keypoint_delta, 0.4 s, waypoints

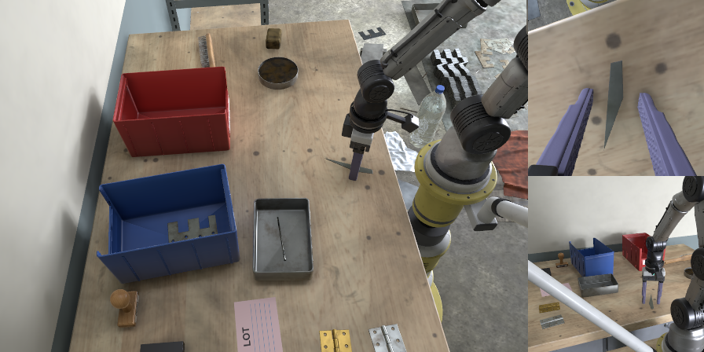R 176 761 579, 0 100 0, -32 0 -95, 46. Camera 775, -3 81 59, 100 3 0

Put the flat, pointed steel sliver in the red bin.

R500503500487500462513500538
